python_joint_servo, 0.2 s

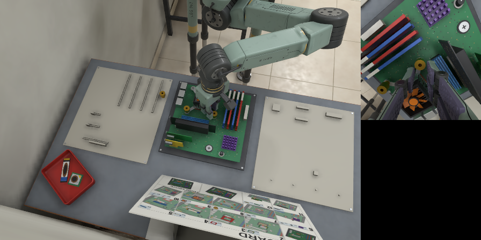R joints -72 106 69 123 64 98 -111, 589 38 850, 0 0 -100, 82 -58 0, 22. Torso joints 497. Base. Camera 1014 102 1681, -40 -16 -90, -24 97 -7
arm.servo_j([-1.252, 1.858, 1.196, 2.144, 1.125, 1.711, -1.934])
arm.gripper.move(0.022)
torso.move(0.497)
base.move(0.000, 0.000, 0.000)

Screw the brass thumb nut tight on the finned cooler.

arm.servo_j([-1.266, 1.853, 1.204, 2.121, 1.137, 1.718, -1.905])
arm.gripper.move(0.025)
